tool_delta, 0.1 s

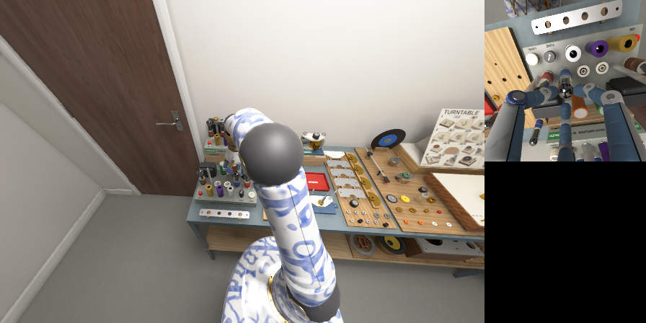R -25 573 458, 0 100 0, -72 0 70, 27, tips 0 -21 145, 20 11 145, -18 11 145. Base. Head 3 48. Camera 1614, 0 74 67, 100 0 0

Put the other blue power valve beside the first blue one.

R482502476500500498507t500496501i502502501m495502501 B500500500
